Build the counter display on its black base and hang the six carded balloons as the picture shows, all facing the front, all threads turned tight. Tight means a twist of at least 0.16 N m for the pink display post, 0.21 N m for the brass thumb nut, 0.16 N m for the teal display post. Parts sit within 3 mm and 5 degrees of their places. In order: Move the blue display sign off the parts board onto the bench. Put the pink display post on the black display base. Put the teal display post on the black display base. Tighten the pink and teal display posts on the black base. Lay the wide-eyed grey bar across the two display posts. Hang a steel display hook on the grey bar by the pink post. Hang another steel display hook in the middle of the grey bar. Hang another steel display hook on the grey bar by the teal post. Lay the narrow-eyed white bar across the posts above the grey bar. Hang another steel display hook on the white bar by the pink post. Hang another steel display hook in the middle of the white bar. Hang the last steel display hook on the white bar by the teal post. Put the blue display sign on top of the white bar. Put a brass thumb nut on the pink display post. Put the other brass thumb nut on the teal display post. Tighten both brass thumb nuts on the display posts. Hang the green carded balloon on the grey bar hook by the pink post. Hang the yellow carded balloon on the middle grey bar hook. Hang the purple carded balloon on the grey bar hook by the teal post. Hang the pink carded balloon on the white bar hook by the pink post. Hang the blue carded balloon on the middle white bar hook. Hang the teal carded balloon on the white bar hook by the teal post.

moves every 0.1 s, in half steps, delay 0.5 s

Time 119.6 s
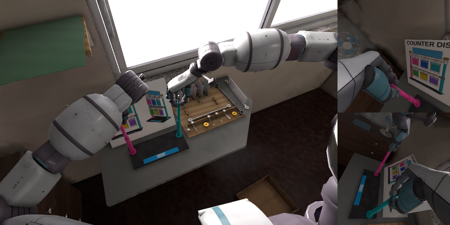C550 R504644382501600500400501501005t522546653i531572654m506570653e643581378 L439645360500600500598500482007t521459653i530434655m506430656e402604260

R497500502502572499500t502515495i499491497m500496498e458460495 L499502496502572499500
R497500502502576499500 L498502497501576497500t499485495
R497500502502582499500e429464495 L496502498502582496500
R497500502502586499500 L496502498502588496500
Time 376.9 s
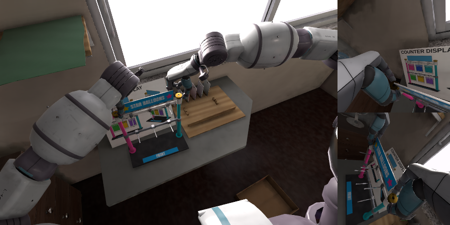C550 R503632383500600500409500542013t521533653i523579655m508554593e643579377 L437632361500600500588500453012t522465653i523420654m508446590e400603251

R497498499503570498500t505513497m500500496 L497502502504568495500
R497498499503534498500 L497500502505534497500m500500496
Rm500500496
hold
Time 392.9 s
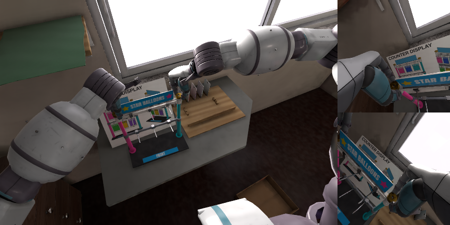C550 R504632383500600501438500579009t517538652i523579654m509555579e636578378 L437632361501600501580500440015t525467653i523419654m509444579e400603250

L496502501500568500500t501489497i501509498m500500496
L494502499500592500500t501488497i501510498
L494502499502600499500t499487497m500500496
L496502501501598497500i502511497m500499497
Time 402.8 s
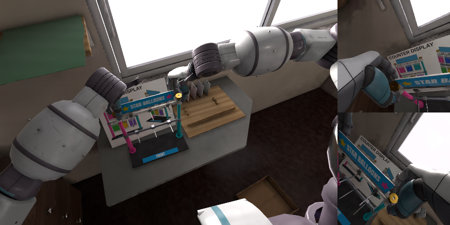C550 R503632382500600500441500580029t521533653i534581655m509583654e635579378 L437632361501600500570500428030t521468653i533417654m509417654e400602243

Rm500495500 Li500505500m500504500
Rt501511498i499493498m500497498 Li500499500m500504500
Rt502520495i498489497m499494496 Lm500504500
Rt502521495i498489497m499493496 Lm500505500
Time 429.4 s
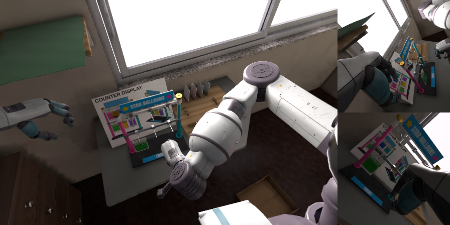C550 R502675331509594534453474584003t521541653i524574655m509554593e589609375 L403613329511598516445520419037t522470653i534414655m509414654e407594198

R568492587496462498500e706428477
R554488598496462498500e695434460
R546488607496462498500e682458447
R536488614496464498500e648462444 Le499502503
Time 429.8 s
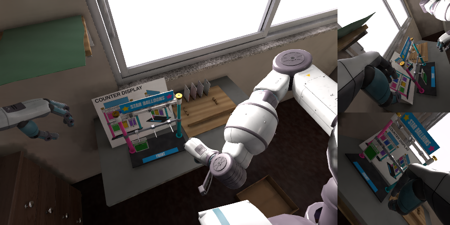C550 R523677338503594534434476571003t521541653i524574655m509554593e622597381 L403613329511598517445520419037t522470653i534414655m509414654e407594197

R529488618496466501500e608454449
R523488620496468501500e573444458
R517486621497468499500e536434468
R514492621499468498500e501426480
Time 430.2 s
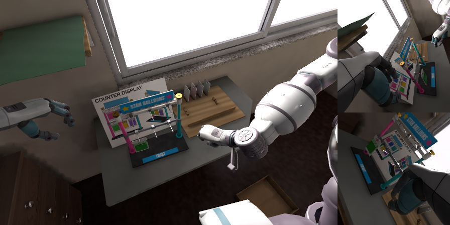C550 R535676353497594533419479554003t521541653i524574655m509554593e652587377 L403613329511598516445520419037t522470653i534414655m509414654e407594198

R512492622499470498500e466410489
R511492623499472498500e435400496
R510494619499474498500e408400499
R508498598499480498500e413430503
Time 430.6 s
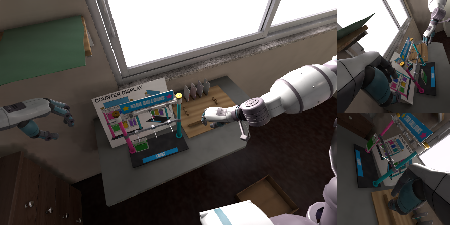C550 R542673379491595529407481531003t521541653i524574655m509554593e676574366 L403613329511598517445520419037t522470653i534414655m509414654e407594198

R505498572499486498500e443466505
R507502550501488497500e471496507
R508502548501490497500e482508510
R511504555502488499500e483514511
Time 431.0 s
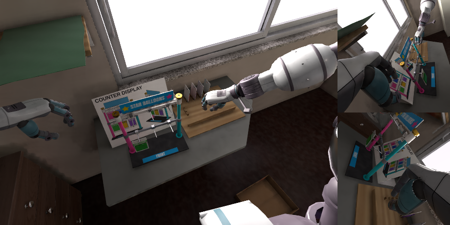C550 R544672403486595526402483510003t521541653i524574655m509554593e664555364 L403613329511598516445520419037t522470653i534414655m509414654e407594198

R510504580500484500500e476526518
R513512602499480498500e477552527
R516512617501476497500e484576533
R523520617501476497500e489596534
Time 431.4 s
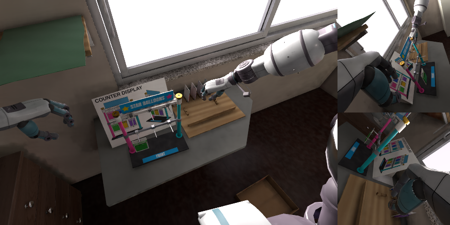C550 R545672417484596524401484499003t521541653i524574655m509554593e656552366 L403613329511598516445520419037t522470653i534414655m509414654e407594198

R530522615501478497500e487612535 Le500498500
R531524607501480497500e480616531 Le500498500
R527524586501484497500e472600523
R516516564502488499500e475574512
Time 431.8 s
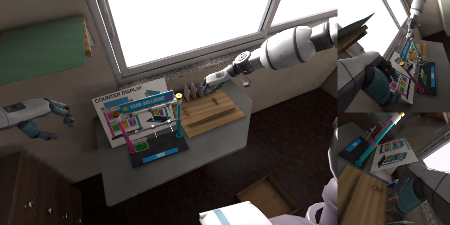C550 R548673435482596522402485487003t521541653i524575655m509554593e652561371 L403613329511598516445520419037t522470653i534414655m509414654e407594198

R507508536e482546510
R504504517e495524503
R501500504502500499500e500508500
hold
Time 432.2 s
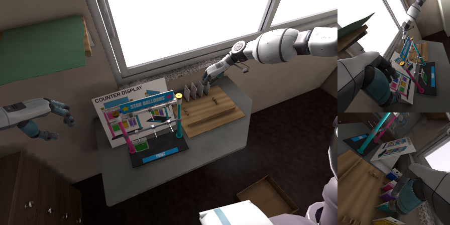C550 R553677457480596519405486471003t521541653i524574655m509554593e648584377 L403613329511598516445520419037t522470653i534414655m509414654e407594198

hold
R500502500
R501504502
R504514499501500502500
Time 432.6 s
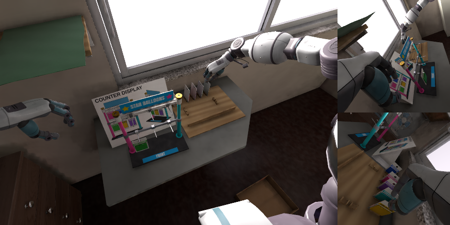C550 R555679464480596518407487467003t521541653i524575655m509554593e645591378 L403613329511598516445520419037t522470653i534414655m509414654e407594198

R506526498501498502500
R506530498501498502500
R502526499
R500522500
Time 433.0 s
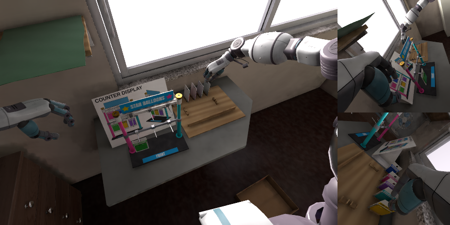C550 R555679464480596518407487467003t521541653i524575655m509554593e645591378 L403613329511598516445520419037t522470653i534414655m509414654e407594198

R500520500
hold
hold
Rt500501500i500499500
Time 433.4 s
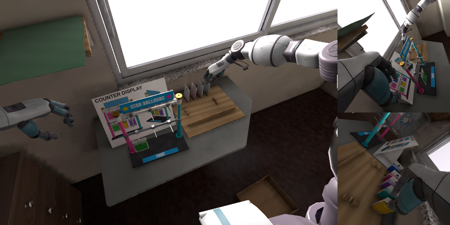C550 R556684464479596519407486466003t521541653i524575655m509554593e646594379 L403613329511598516445520419037t522470653i534414655m509414654e407594198

Rt500504500i500496500
Rt500505500i500495500
Rt501505500i501494500
Rt501505500i501494500
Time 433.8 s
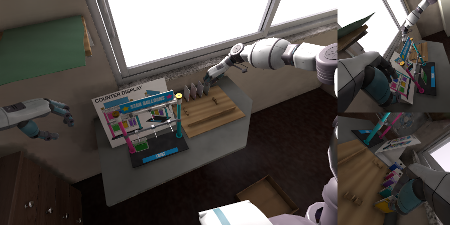C550 R556687464479596519407486466003t521541653i524575655m509554593e645596379 L403613329511598516445520419037t522470653i534414655m509414654e407594198

Rt500505500i501495500
Rt500505500
R500492500t500502499i501496498
R500480500t501505498i501492497m500500497
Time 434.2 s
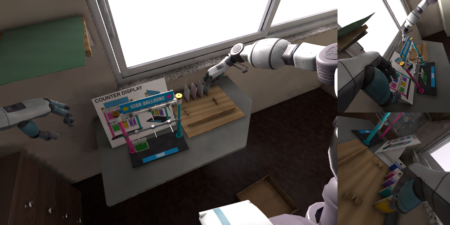C550 R556687464479596519407486466000t521545653i524571655m509554593e645596379 L403613329511598516445520419037t522470653i534414655m509414654e407594198

R500470500t501507497i501491497m500499496
R500466500i501492497
R500474500t500508497i501491497m500500496
R500486500t501508497m500500496
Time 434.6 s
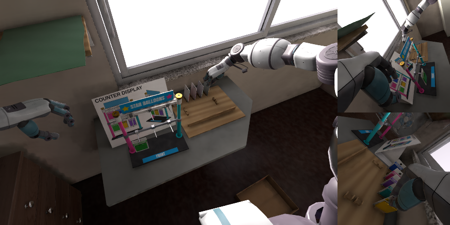C550 R556686464479596519407486466000t521549654i525568656m509554593e646596379 L403613329511598516445520419037t522470653i534414655m509414654e407594198

Rm500500496
Rm500500496
hold
R498496487500506500500m500500496
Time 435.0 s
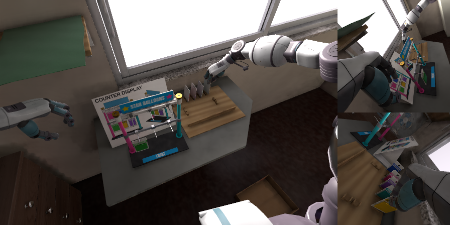C550 R556680464479596519407487466000t521548653i525566655m509553589e647592378 L403613329511598516445520419037t522470653i534414655m509414654e407594198

R498488465500512500500
R500480435501522502500
R499472409501530502500m500501498e581414467
R494472391499534503500e568404461 Le498508504
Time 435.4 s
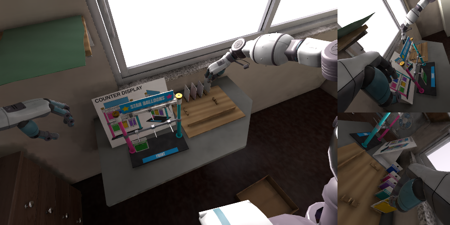C550 R556680464479596519407487466000t521549653i525566655m509554584e647592378 L403613329511598516445520419037t522470653i534414655m509414654e407594198

R483472386499536503500
R475482384499536503500m500502499
R467478387501534502500
R473488407500528500500
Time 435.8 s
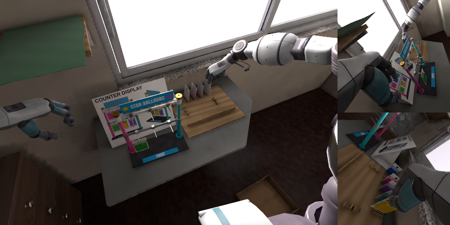C550 R556678455481596521404487477000t521549653i525566655m509553580e659581374 L403613330511598516445520419037t522470653i534414655m509414654e407594198

R482492442500516500500
R490498471498508501500
R490498482498506501500
R490498482498506501500e491486497
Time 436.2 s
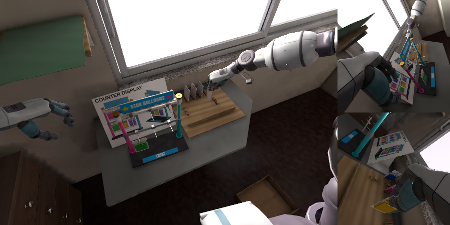C550 R552673432486595526401485502000t521549653i525566655m509555579e663559366 L403613329511598516445520419037t522470653i534414655m509414654e407595198

R492498477499506498500e496492498
R493498478501506497500e501494497
R493498476501506497500e499496498
R493500476500506500500e499496498
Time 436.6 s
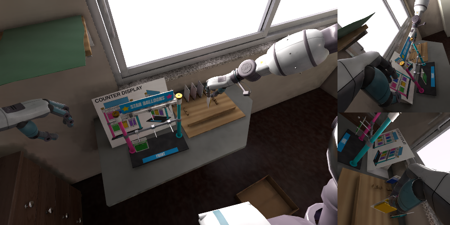C550 R549671421489595528402485513000t521549653i525566655m509556578e660551364 L403613329511598516445520419037t522470653i534414655m509414654e407595198

R493498478501506502500e499496498
R485498467500510500500e494494499
R466496436500520500500
R451496410501528502500e496522512
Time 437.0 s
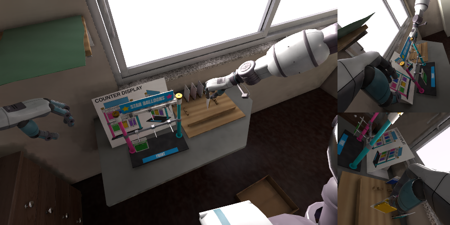C550 R548671416491596528403485518000t521549653i525566655m509556578e658549364 L403613329511598516445520419037t522470653i534414655m509414654e407595198

R444498395501532502500e502554525
R444500395500532500500e493582536
R442500399502530499500e461568538
R437504403502530499500e416542537
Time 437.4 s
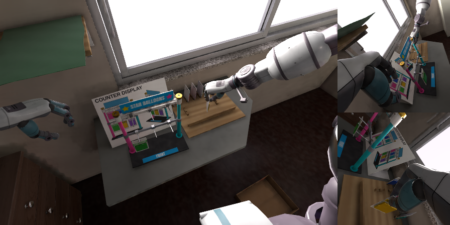C550 R545671410492596529404485525000t521549653i525566655m509556578e657548364 L403613330511598516445520419037t522470653i534414655m509414654e407595198

R429504406503530501500e384520532
R423504407501530502500e360516525
R420506409500530500500e345518518
R419506412502530499500e346534515
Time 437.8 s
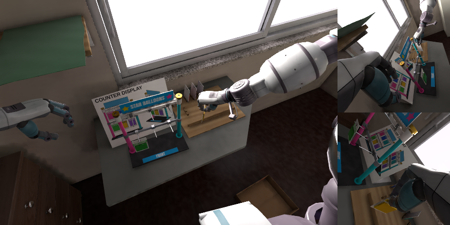C550 R534670389498595530412484545000t521549653i525566655m509556578e654560370 L403613329511598516445520419037t522470653i534414655m509414654e407595198

R418508418502530499500e351568511
R413510421502532499500e347570502
R408508427502534499500e336552483
R402510433502534499500t502508498i501492498e342562474
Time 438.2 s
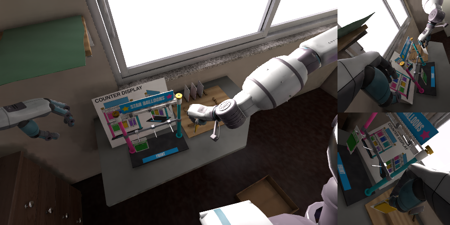C550 R521671370504595530424484563000t521549653i525566655m509556578e628564376 L403613329511598516444520419037t522470653i534414655m509414654e407595198

R394506446504536499500e361600473
R393508463504536499500e382642471
R396502493503538501500e400646463
R410504517502536499500e424624462
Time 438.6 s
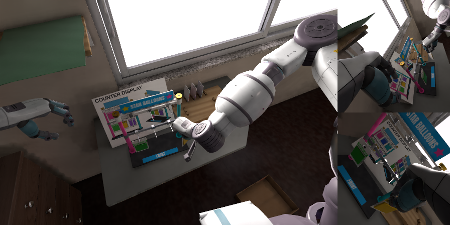C550 R504672353511595528440484578000t521549653i525566655m509556578e598577376 L403613330511598516444520419037t522470653i534414655m509414654e407594198

R435498536502528499500e448568470
R458496538504518499500e469520482
R480496528504510502500e484500491
R491498516
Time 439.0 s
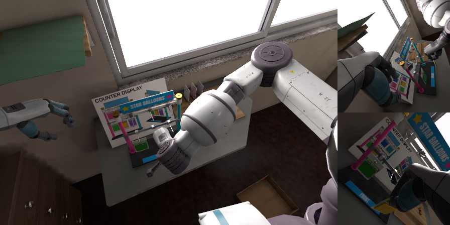C550 R483673343518595525461483591000t521548653i525565655m509556578e573601370 L403613329511598516445520419037t522470653i534414655m509414654e407595198

hold
hold
R498502501
hold
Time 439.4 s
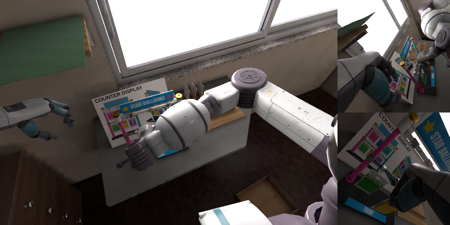C550 R472672349524595522479484596000t521548653i525565655m509556578e566610366 L403613329511598516445520419037t522470653i534414655m509414654e407595198

hold
R497498507504504502500
R496498512506506506500t503510497
R493500519
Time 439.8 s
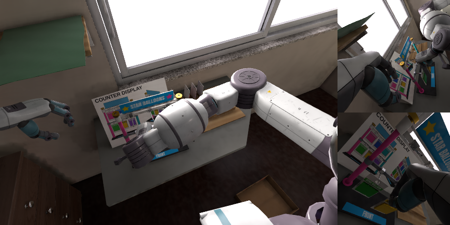C550 R471672350523595522479483596000t521548653i525565655m509556578e566610366 L403613329511598516445520419037t522470653i534414655m509414654e407594198

R493504522503500501500e503516501
R493504522e506526501
R494506516e504528499
R496504512501500502500
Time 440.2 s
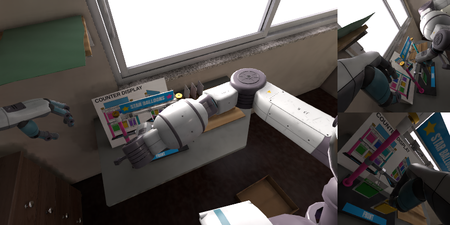C550 R471672351522595523481481596000t521548653i525565655m509556578e565610365 L403613329511598516445520419037t522470653i534414655m509414654e407594198

R497508507t502507498i501495498
Rt500502499i500498499
Rt500499500i500501500
hold
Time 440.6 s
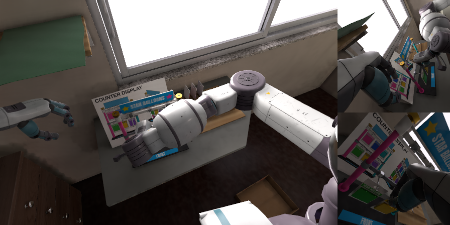C550 R469673355522595524482479596000t522548653i525565655m509556578e566614366 L403613329511598516445520419037t522470653i534414655m509414654e407595198

Rt500499500
Ri500501500
Rt501497500i500503500
Rt501493500i499509500m500499504
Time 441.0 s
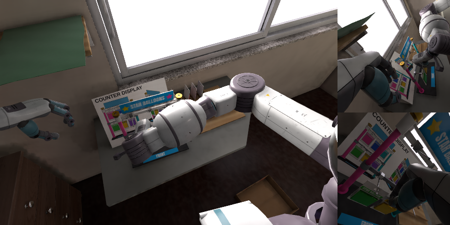C550 R468674356521595525482479596000t521548653i525566655m509556578e566615365 L403613329511598516445520419037t522470653i534414655m509414654e407595198

Rt500493500m500498509
Rt500496500i499505500m500497507
Rt499500500m500501505
Rt500502500m500502505
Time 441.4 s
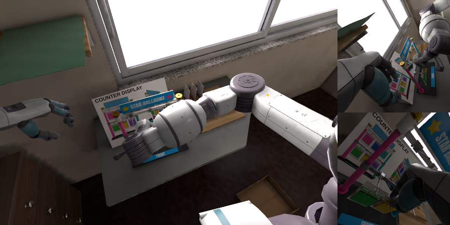C550 R468674356521595525482479596000t521546653i525567655m509556578e566615365 L403613329511598516445520419037t522470653i534414655m509414654e407595198

R500498500
R500492500m500500503
R502482499m500499503
R501474497
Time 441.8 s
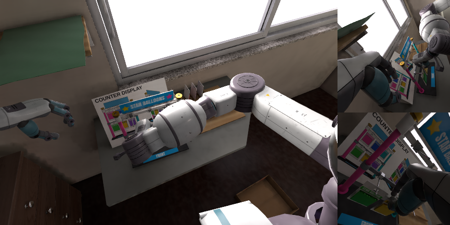C550 R468674356521595525482479596005t522539653i524575655m509554586e566615365 L403613329511598516445520419037t522470653i534414655m509414654e407595198

R503470493
R507470481e496474501
R514476464500498500500e497462502
R530502441499486498500e506476506
